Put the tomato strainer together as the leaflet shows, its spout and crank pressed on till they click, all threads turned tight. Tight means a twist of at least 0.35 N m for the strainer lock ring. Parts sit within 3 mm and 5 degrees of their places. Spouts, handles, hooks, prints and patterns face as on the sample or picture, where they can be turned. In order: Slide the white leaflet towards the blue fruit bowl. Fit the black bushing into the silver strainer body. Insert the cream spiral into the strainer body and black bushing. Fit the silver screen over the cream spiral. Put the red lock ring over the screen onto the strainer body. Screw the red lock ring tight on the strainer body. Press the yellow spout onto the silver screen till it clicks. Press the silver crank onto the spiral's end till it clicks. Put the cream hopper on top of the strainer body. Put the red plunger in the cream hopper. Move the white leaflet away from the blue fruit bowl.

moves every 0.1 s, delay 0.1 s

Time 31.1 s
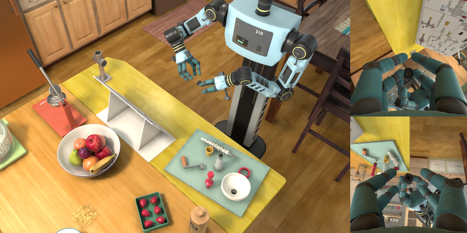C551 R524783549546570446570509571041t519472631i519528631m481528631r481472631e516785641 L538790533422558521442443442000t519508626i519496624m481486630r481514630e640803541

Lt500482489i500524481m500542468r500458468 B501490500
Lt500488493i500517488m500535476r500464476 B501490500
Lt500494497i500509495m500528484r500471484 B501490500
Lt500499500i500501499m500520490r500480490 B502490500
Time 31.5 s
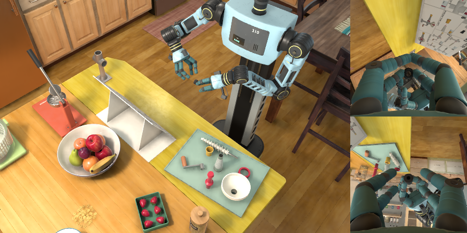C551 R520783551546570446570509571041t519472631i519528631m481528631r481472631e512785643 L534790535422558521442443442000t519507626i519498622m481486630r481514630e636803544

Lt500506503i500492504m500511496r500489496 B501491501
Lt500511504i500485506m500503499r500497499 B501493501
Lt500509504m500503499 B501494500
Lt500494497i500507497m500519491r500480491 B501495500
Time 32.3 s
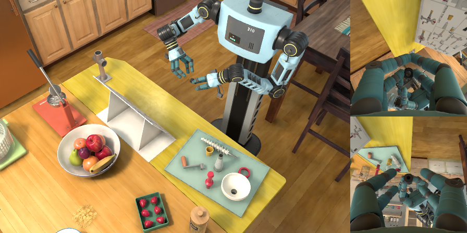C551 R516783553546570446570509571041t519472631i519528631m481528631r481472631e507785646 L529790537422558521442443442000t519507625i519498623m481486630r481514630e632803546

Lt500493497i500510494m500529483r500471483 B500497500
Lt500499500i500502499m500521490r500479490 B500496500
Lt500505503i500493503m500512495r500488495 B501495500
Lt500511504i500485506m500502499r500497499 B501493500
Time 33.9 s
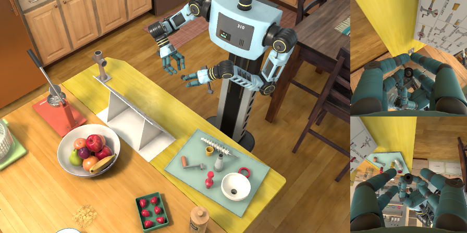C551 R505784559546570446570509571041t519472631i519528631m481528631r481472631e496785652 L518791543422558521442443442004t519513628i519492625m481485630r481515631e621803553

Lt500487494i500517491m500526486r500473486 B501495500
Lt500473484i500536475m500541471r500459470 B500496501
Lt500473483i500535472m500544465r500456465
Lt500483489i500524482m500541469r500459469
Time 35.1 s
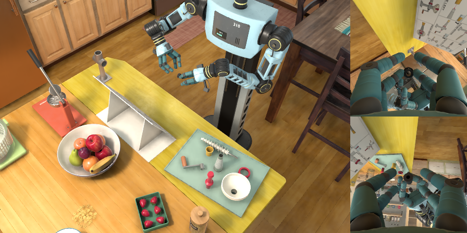C551 R500783562546570446570509571041t519472631i519528631m481528631r481472631e491785655 L514790546421558521442443442016t519517630i519485628m481485630r481515631e616803556

Lt500471482i500539470m500544465r500456465 B502490500
Lt500481487i500527477 B502490500
Lt500486491i500520485m500538473r500462473 B501490500
Lt500492496i500512492m500531481r500468481 B501489500
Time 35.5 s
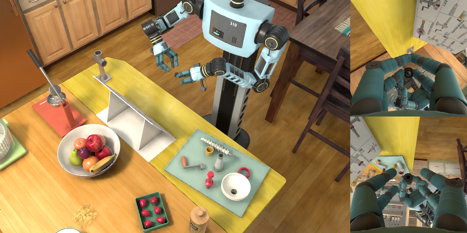C551 R497783564546570446570509571041t519472631i519528631m481528631r481472631e487785657 L510790548421558521442443442000t519507625i519498622m481487630r481514630e612803557

Lt500498499i500504498m500523488r500476488 B501490501
Lt500503502i500495502m500515494r500485494 B502491501
Lt500509504i500487505m500505498r500495498 B502491500
Lt500510504i500485506m500503499r500497499 B501492500
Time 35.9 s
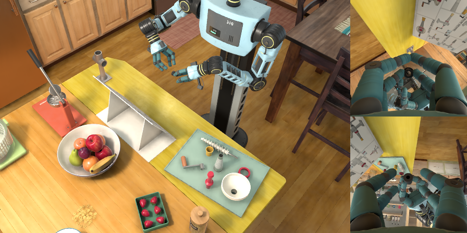C551 R493783566546570446570509571041t519472631i519528631m481528631r481472631e484785659 L506790551421558520442443441000t519510627i519495624m481486630r481515631e609803560

Lt500501501i500497502m500511496r500488496 B501493500
Lt500484492i500521488m500530483r500470483 B501494500
Lt500471482i500538471m500543467r500457467 B501496500
Lt500476484i500533474m500544465r500456465 B500498500
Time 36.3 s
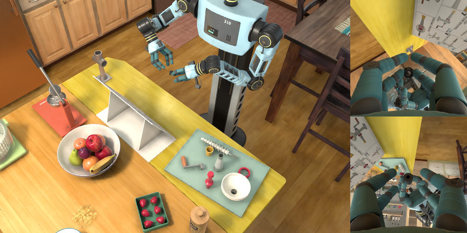C551 R490783568546570446570509571041t519472631i519528631m481528631r481472631e481785660 L504790552421558520442443441000t519507626i519496623m481486630r481514630e606803561

Lt500483489i500524482m500541468r500459468
Lt500489494i500516490m500535477r500465477 B500499500
Lt500495497i500508495m500528484r500472484 B500498500
Lt500501501i500501500m500519491r500481491 B500496500
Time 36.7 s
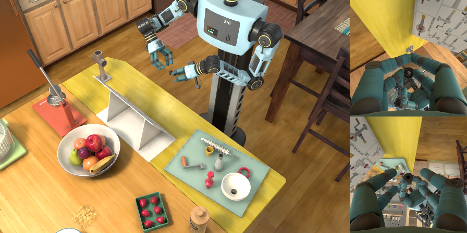C551 R490783568546570446570509571041t519472631i519528631m481528631r481472631e480785660 L504790552421558520442443441000t519507625i519498622m481486630r481514630e606803562

Lt500506503i500492504m500510496r500490496 B501495500
Lt500510505i500485507m500503499r500497499 B501494500
Lt500506502i500490504m500507497r500493497 B501493500
Lt500489494i500514492m500526486r500474486 B501492501
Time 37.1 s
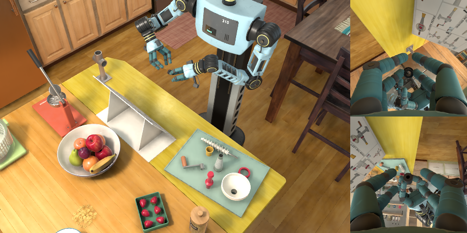C551 R488784569546570446570509571041t519472631i519528631m481528631r481472631e479785661 L501791553421558520442443441010t519515630i519488627m481485631r481515631e604803563

Lt500474484i500534475m500541471r500459471 B502491501
Lt500474483i500536471m500544465r500456465 B502490500
Lt500482489i500525480m500542467r500458467 B501489500
Lt500488494i500517488m500536476r500464476 B501489500
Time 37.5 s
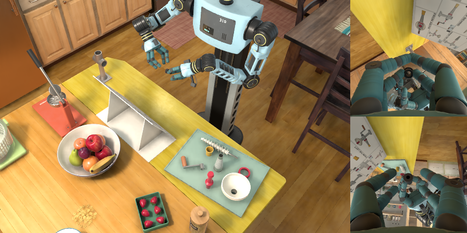C551 R484783571546570446570509571041t519472631i519528631m481528631r481472631e475785663 L498790555421558520442443441000t519507625i519498622m481486630r481513630e601803564

Lt500494497i500510494m500529483r500471483 B502490500
Lt500499500i500502499m500521490r500479490 B502490500
Lt500506503i500493504m500512496r500488496 B501490500
Lt500511505i500485506m500503499r500497499 B501491501
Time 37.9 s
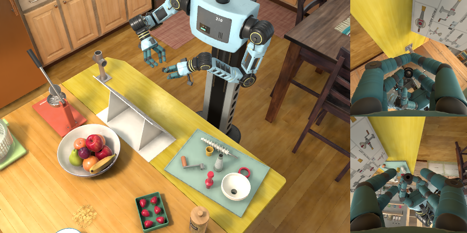C551 R480783573546570446570509571041t519472631i519528631m481528631r481472631e471785665 L494790557421558520442443441000t519509626i519497623m481486630r481514630e597803567

Lm500503499r500497499 B501492500
Lt500496498i500505498m500518492r500482492 B501493500
Lt500478489i500528483m500535479r500465479 B501494500
Lt500470481i500539470m500544465r500456465 B501496500
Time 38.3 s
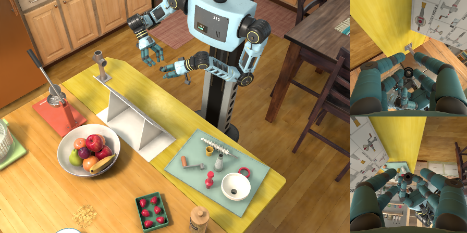C551 R478783575546570446570509571041t519472631i519528631m481528631r481472631e468785667 L491790559421558520442443441014t519516630i519486628m481485631r481515631e594803569

Lt500479486i500528477 B501497500
Lt500485490i500521484m500539471r500461471
Lt500491494i500513491m500533479r500467479 B500499500
Lt500496498i500505497m500525486r500475486 B500498500
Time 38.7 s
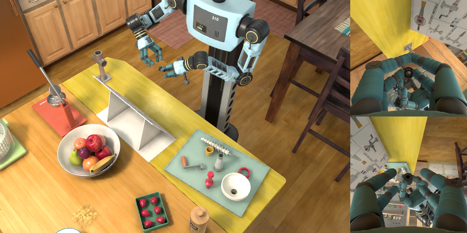C551 R476784575546570446570509571041t519472631i519528631m481528631r481472631e467785668 L490791559421558520442443441000t519507626i519498622m481486630r481514630e592803569

Lt500502502i500497502m500517493r500483493 B500497500
Lt500508504i500488505m500507497r500493497 B500496500
Lt500510504i500485506m500503499r500497499 B501494500
Lt500502501i500496502m500511495r500489495 B501493501
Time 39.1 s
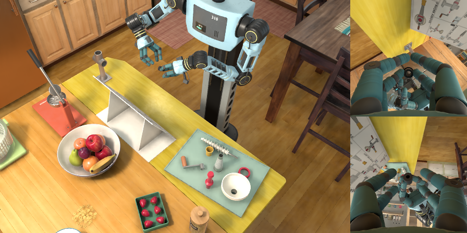C551 R476783576546570446570509571041t519472631i519528631m481528631r481472631e466785668 L489790560421558520443443441005t519513628i519492625m481485631r481515631e591803570

Lt500484492i500520489m500530483r500470483 B501492501
Lt500472482i500537472m500543467r500457467 B501491500
Lt500476484i500533474m500544465r500456465 B502490500
Lt500483490i500524482m500541469r500459469 B502490500
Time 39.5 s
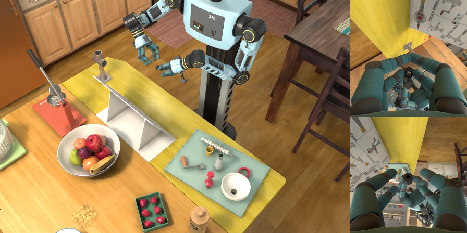C551 R472783578546570446569509571041t519472631i519528631m481528631r481472631e463785670 L486790562421558520443443441000t519507625i519497622m481486630r481514630e589803572

Lt500489494i500516489m500535477r500465477 B502490500
Lt500495498i500509496m500528485r500472485 B501490500
Lt500501501i500501500m500519491r500481491 B501490500
Lt500506503i500492504m500510496r500490496 B501490500
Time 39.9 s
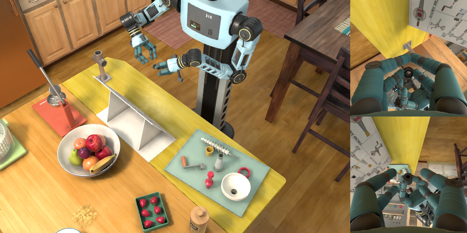C551 R468784580546570446569509571041t519472631i519528631m481528631r481472631e459785672 L482791564421558520443443441000t519508626i519497623m481486630r481514630e585803574

Lt500511504i500485506m500503499r500497499 B502490501
Lt500509503i500487505r500497499 B501491501
Lt500493496i500509495m500521490r500479490 B501493500
Lt500476487i500531480m500537476r500463476 B501494500
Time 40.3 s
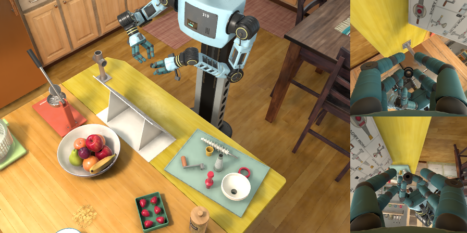C551 R465784582547570446569509572041t519472631i519528631m481528631r481472631e455785674 L479791566421558520443443441016t519517630i519485628m481485631r481515631e581803576

Lt500471482i500538470m500544465r500456465 B501495500
Lt500481487i500527478 B500497500
Lt500486492i500519486m500538473r500462473
Lt500492496i500512493m500531481r500469481 B500499500
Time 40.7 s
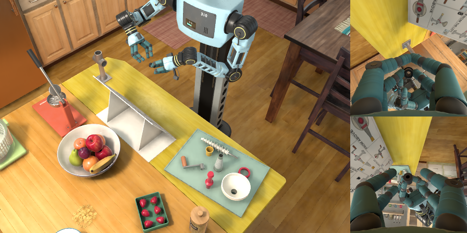C551 R464784582546570446569509571041t519472631i519528631m481528631r481472631e454785675 L477791567421558520443443441000t519507625i519498622m481487630r481514630e579803577

Lt500498499i500504498m500524488r500476488 B501498500
Lt500504502i500495502m500515494r500485494 B501497500
Lt500509504i500487505m500505498r500495498 B501496500
Lt500510504i500485506m500503499r500497499 B500495500
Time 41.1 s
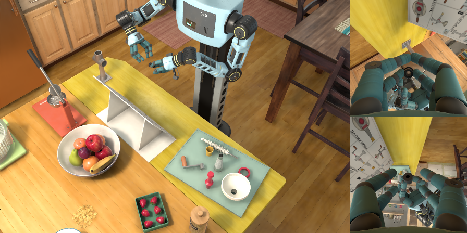C551 R463783583546570446569509571041t519472631i519528631m481528631r481472631e453785675 L477790567421558520443443441000t519510627i519495624m481486630r481514631e579803577

Lt500496498i500504498m500519491r500481491 B501493500
Lt500479489i500527483m500536477r500464477 B501492500
Lt500471482i500538470m500544465r500456465 B501491501
Lt500480487i500528477 B501490501
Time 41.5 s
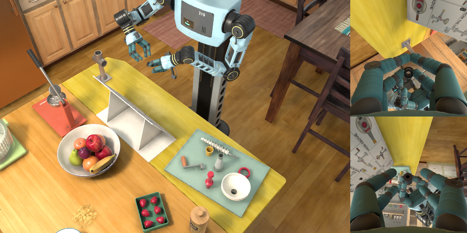C551 R460783584546570446569509571041t519472631i519528631m481528631r481472631e450785677 L474790569421558520443443441000t519507625i519497623m481486630r481514630e576803578

Lt500486491i500520485m500539472r500461472 B502490500
Lt500491495i500512492m500532480r500468480 B502490500
Lt500497499i500504498m500524487r500475487 B502490500
Lt500503502i500496502m500516493r500484493 B501489500
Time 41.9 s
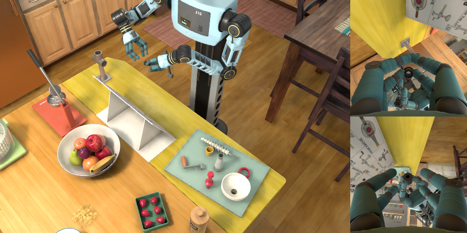C551 R457784586547570446569509572041t519472631i519528631m481528631r481472631e447785679 L470790570421558520443443441000t519507625i519498622m481486630r481514630e573803581

Lt500509505i500488506m500506498r500494498 B501490500
Lt500511504i500485506m500503499r500497499 B501491500
Lt500503502i500495503m500509497r500491497 B501492500
Lt500485493i500519490m500528485r500472485 B501492500
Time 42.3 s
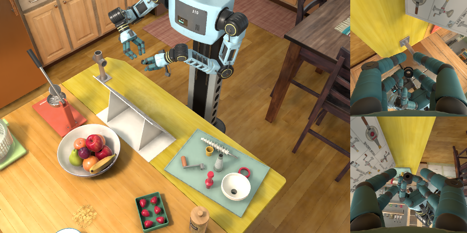C551 R453783589547570446569509572041t519472631i519528631m481528631r481472631e443785681 L466790573421558520443443441014t519517630i519486628m481485631r481515631e569803583

Lt500472483i500537473m500542469r500458469 B501493501
Lt500474483i500535472m500544465r500456465 B501495501
Lt500482489i500524481m500542468r500458468 B501496500
Lt500488493i500517488m500536476r500464476
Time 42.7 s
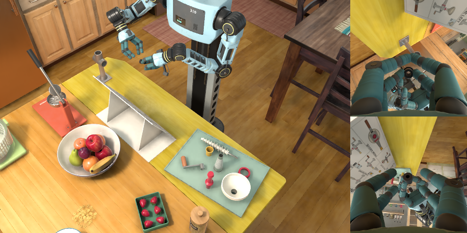C551 R450784590547570446569509572041t519472631i519528631m481528631r481472631e440785682 L464791574421558520443443441000t519507625i519498622m481486630r481514630e567803584

Lt500494497i500509495m500528484r500472484
Lt500500501i500501499m500520490r500480490 B500499500
Lt500506503i500492504m500511496r500489496 B500498500
Lt500511504i500485506m500503499r500497499 B500496500
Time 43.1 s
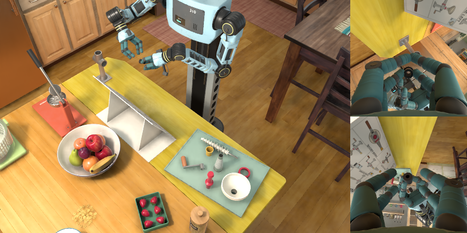C551 R450783590547570446569509572041t519472631i519528631m481528631r481472631e440785682 L464790574421558520443443441000t519509627i519496623m481486630r481514630e566803584

Lt500509503m500503499r500497499 B501495500
Lt500492496i500511495m500523489r500477489 B501493501
Lt500475486i500532478m500539474r500461474 B501492501
Lt500471482i500538470m500544465r500456465 B501491500
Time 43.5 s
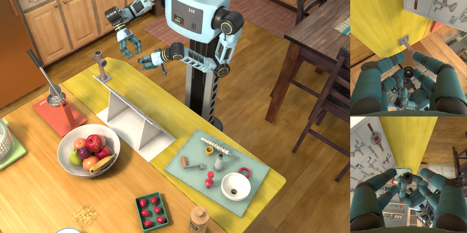C551 R448784591547570446569509572041t519472631i519528631m481528631r481472631e438785683 L462790575421558520443443441002t519511627i519492625m481486630r481514631e564803586

Lt500481487i500526478 B502491500
Lt500487493i500519487m500538474r500462474 B502490500
Lt500493496i500511493m500531481r500469481 B502490500
Lt500499499i500503498m500523488r500477488 B501490500
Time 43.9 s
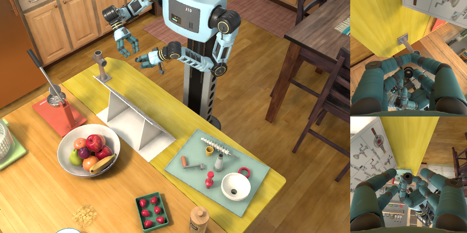C551 R444783593547570446569509572041t519472631i519528631m481528631r481472631e434785685 L458790577421558520443443441000t519507625i519498622m481486630r481514630e561803587

Lt500504502i500495503m500514494r500486494 B501490500
Lt500510504i500486506m500504498r500496498 B501490500
Lt500510504i500485506m500503499r500497499 B502490500
Lt500499500i500499500m500514494r500486494 B501491501
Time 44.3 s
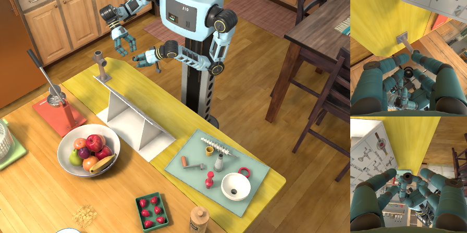C551 R441783595547570446569509572041t519472631i519528631m481528631r481472631e431785687 L454790580421558520443443441008t519514628i519490626m481485631r481515631e557803590

Lt500482491i500524486m500532482r500468482 B501492501
Lt500470482i500539470m500544466r500456466 B501494500
Lt500477485i500532475m500544465r500457465 B501495500
Lt500483490i500523483m500540469r500460469 B501496500
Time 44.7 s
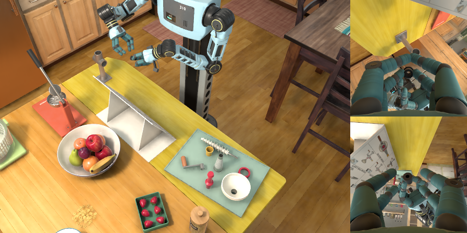C551 R438784596547570446569509572041t519472631i519528631m481528631r481472631e428785689 L452790581421558520443443441000t519507625i519498622m481486630r481514630e554803591

Lt500489494i500515491m500534478r500466478
Lt500495498i500507496m500527485r500473485 B500499500
Lt500501501i500499501m500519492r500481492 B500498500
Lt500507503i500491504m500509496r500491496 B500496500
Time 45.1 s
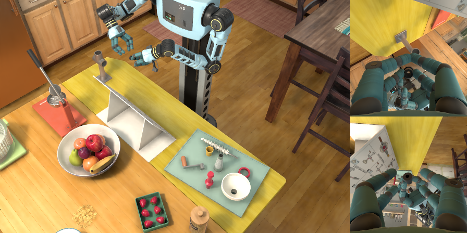C551 R437784597547570446569509572041t519472631i519528631m481528631r481472631e426785689 L451791581421558520443443441000t519508626i519497623m481486630r481514630e553803592

Lt500510504i500485506m500503499r500497499 B501494500
Lt500507503i500488505 B501492500
Lt500490496i500512494m500523489r500477489 B502490500
Lt500475486i500533478m500539474r500461474 B502488500
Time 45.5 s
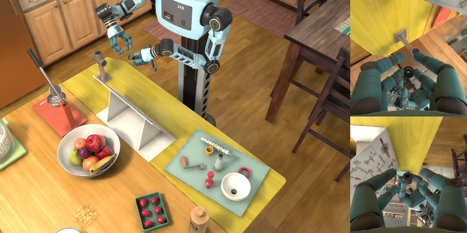C551 R435783598547570446569509572041t519472631i519528631m481528631r481472631e424785691 L448790583421558520443443441015t519516630i519485628m481485631r481515631e551803593

Lt500472482i500538470m500544465r500456465 B502486501
Lt500481487i500527478 B502485501
Lt500487492i500520486m500538474r500463474 B502484500
Lt500492496i500512493m500531482r500469482 B502484500
